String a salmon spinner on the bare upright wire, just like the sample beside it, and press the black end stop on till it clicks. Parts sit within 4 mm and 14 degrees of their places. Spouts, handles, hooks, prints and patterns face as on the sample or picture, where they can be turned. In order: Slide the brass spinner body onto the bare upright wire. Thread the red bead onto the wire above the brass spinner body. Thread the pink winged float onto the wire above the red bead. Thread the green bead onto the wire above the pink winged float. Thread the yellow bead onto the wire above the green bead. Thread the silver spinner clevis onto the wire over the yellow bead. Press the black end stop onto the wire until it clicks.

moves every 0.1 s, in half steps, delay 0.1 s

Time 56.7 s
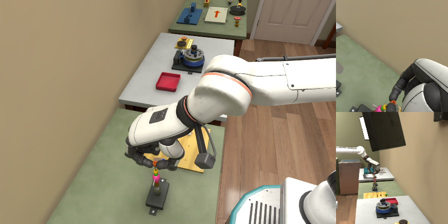C545 R489621323500600500403500525000t525551654i526578657m509563592r486560581l469558574e626557318

R500506500500502500500
R502508501
R502508501500502500500
R502508501
R501510502499502502500
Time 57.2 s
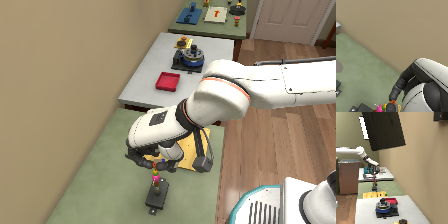C545 R489623323501600500404501527000t525551654i526578657m509563592r486560581l469558574e625557318

R501510502499504502500
R502508501
R502506501
hold
hold
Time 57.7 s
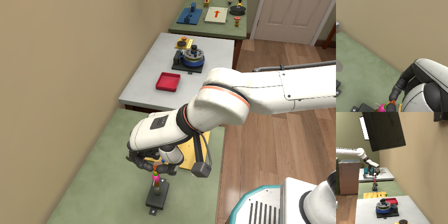C545 R489626323500600499404500529000t525551654i526578657m509563592r486560581l469558574e625557318

hold
Rt501502499i500498499
R502500501t500501500i500499500
R502502501t500499500i500501500
R500502500t500498500i500502500
Rt500497500i500502500
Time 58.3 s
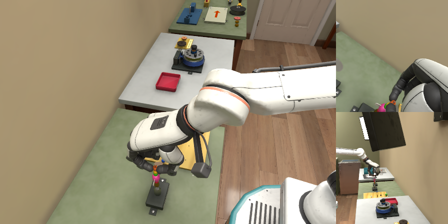C545 R489626323500600500404500529000t525550655i526579657m509563592r486560581l469558574e625557318

R502496501t500497500i500503500
R502494501t500493500i499509499m500499505r500499502l500499502
R502490501t500495500i499509499m500499508
R502482501t500497500m500500509r500498509l501498507
R503472505m500500508l501499505
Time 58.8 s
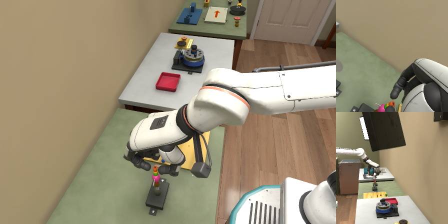C545 R489625323500600500404500529010t525543655i525588656m509562598r486559583l469557576e626557318

R504468522
R504474545m500500503r500500503l500500502
R505500568500496500500m500500502r500500503l500500502
R507532583500490500500l500500502
R510548590500488500500r500499502l501500502
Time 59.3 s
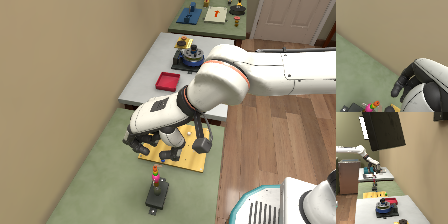C545 R489620332500600500404500527011t525543655i525590656m509562604r486558591l469556581e626557319

R510552588500486500500l501500502
R510552588500484500500
R508552588500482500500l501499501
R509552586502482501500
R509554586502484501500
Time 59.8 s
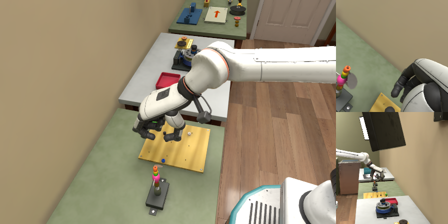C545 R491634356501600499401501513011t525543655i525590656m509561605r486557594l470556584e620558322

R509554586501486502500
R508554581499488502500
R507554569500490500500
R505552554502494501500
R506544531
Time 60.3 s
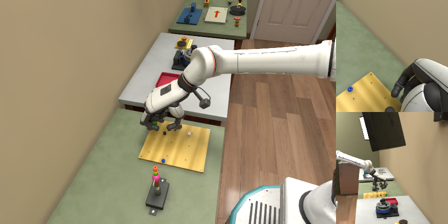C545 R493649378501600499400501499011t525543655i525590656m509562605r486557594l470555584e610560331

R505530512
R502514501
hold
hold
hold
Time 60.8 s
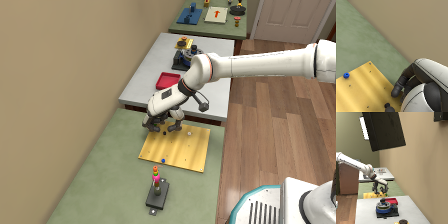C545 R493657383500600500400500499011t525543655i525590656m509562605r486557594l470555584e607561333

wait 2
R502498499
hold
R501498498
R501498498
hold
Rt500503500i500498500
R502504499t500505500i500495500
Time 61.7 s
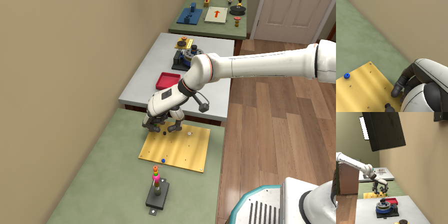C545 R493657382500600500400500499011t525544655i525589656m509562605r486557594l470555584e607561333

R502512499
R502516501t500503500i500495500
R502514501t500502500i501495500
R502510501t500502500i501495500
Rt499503500i500495500
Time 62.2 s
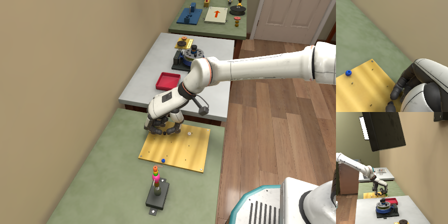C545 R493661382500600500400500499001t525549655i526582657m509562605r486557594l470555584e607561334

Rt499504500i500495500
Ri500495500
R500500500t500500499i500499500
R500500500t500502498i500498498m500500499r500501499l500500499
Rt501504498i501497498m500500495r500500496l500500496
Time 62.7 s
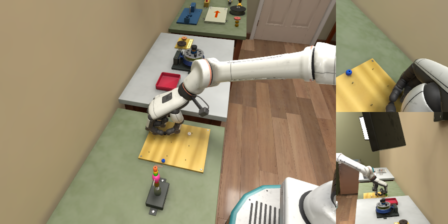C545 R493661382500600500400500499000t524550655i526578657m509561605r486557594l470555584e607561334

Rl501501496
R502498501m500500495r500500496l501501496
R502490501t500505499m500500495r500500496l501501496
R501478498i500497499r500500496
R500460492m500500496r500501496l500501497
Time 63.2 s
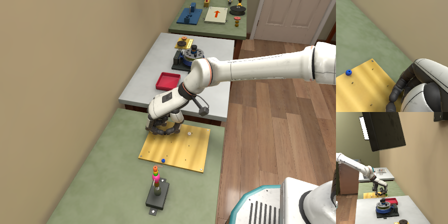C545 R493660382500600500400500499000t525551655i527578657m509562598r486557588l470556578e607561333

R500446479i500496498m500500496r500501496l500501497
R498438456500502500500t500502499i500497499m500501497l500501498
R497438432500506500500m500501499r499502499l500501500
R495438417500508500500m500501501l500500501
R494442413501510498500t501503498i501497498
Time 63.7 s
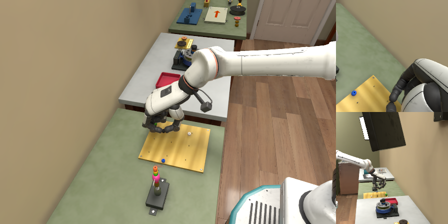C545 R492643368499600500400499503000t524551655i526578657m510563594r486559584l469558576e615559326

R494442413501510498500t501504498i501496498
R496442413498510499500t501505498i501495498m500500499r500501499l501500499
R496442413498512499500m500500498r500501498
R494444413500512500500l501501498
R494444413500510500500
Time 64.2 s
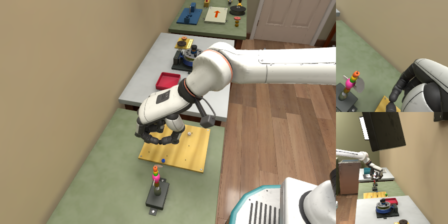C545 R491628344500600501401500514000t525551655i526577657m510563593r486560583l469558575e624557320

R493446415498508499500
R494452419498506499500
R495466430498504499500
R497490453
R498510477
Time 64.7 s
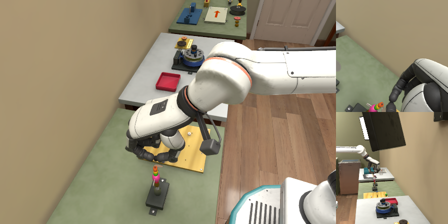C545 R489618324500600500402500519000t525551655i526577657m510563592r486560582l470559574e626557318

R502514492
Rt500503499i500497498
Rm500500502r500500501l500499502
Rm499500503r500499502
Rt501503499r500499503l501499503
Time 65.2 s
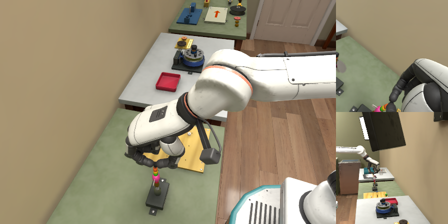C545 R489620323500600500402500519000t524551655i526577657m510563593r486560583l469558575e626557318

Rm500500502
R501500502
R501500504
hold
hold
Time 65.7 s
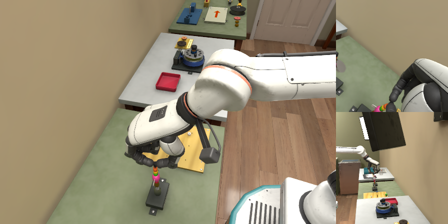C545 R489620324500600500402500519000t525551655i526578657m509563596r486559585l470557577e626557318

hold
R500500500
R498502499
R498504499
R500506500
R502508501
R502510501
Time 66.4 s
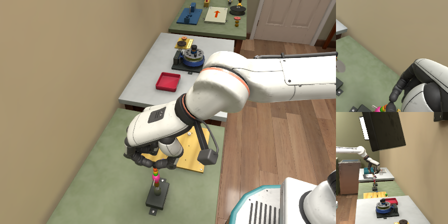C545 R489621323500600500402500519000t525551655i526577657m509563596r486559585l470557577e625557318

hold
hold
hold
R502502501t501505498
R502504501i501496498
R500508500
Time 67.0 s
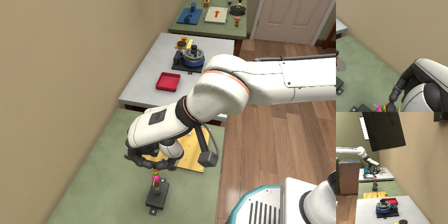C545 R489622323500600500402500519000t525551655i526578657m509563596r486559585l470557577e625557318

R500512500
R502516501t500506498
R502518501i501495498m500500499r500500499l500500499
R501520502t501507498i501494498m500500498r500501498
R499520502m500500497r500501497l500501498
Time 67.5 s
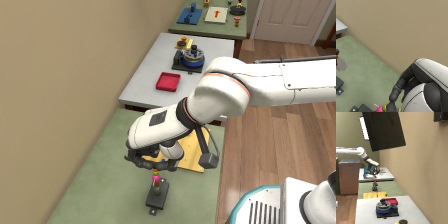C545 R489623323500600500402500519000t525551654i527578656m509563595r486559585l469557577e625557318

R499520502
Rt501509498i501493497m500501497r499501497l500501497
hold
Rm500501497r500501497l500501498
R501514502
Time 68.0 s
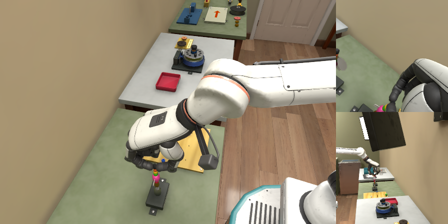C545 R489624323499600500402500519000t525551654i527577656m510564591r485560581l469559573e625557318

R501508502
R501502502
R499496502
R499490502
hold
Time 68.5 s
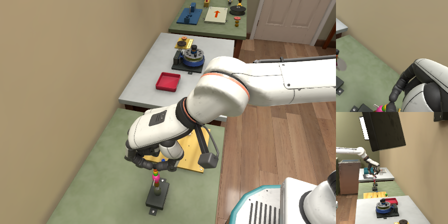C545 R489622323500600500402500519000t525551655i527577657m510564589r486561580l469559573e625557319

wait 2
Rt501504498i501496498
R499500502t500500499i500499500
Rt500499500i500501500
R502502501t500498500i500502500
R502500501t500498500i500503500
R501494502t500497500i499503500
R501484502t500492500i498511500m500499506r500499502l501498503
R502470501m500498510r500497509l500498504
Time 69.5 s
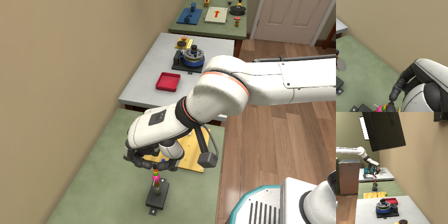C545 R489622323500600500402500519004t525547655i526581657m510564590r486561580l469559573e625557319

R508452502t500497500m499497511l501497508
R519440506m499500508r500499504l500499505
R548444514m499500506r500500503l501500503
R572456518r500500503l501500502
R577468520m500500503l501500502
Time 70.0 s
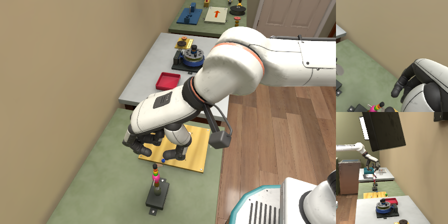C545 R496609325500600500402500519012t525543655i525590657m509561603r486558589l469557580e634557318

R570478518r500500503l500500502
R554486515r500500503l500500502
R535490510
R517496505l501499502
hold
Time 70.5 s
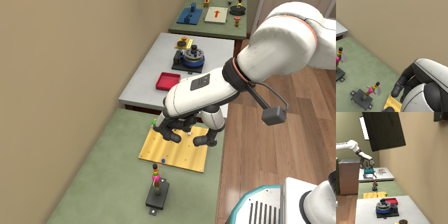C545 R510604329499600500402499519012t525543655i525590657m509561605r486558593l469556583e644559316

hold
hold
hold
hold
hold
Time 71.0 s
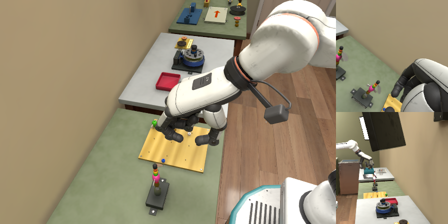C545 R510604329500600500402500519012t525543655i525590657m509561605r486558594l470555584e644559316

hold
hold
hold
hold
hold
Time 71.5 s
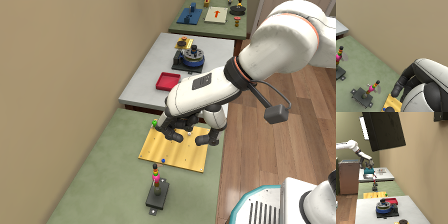C545 R510604329500600500402500519012t525543655i525590657m509561605r486558594l470555584e644559316

done
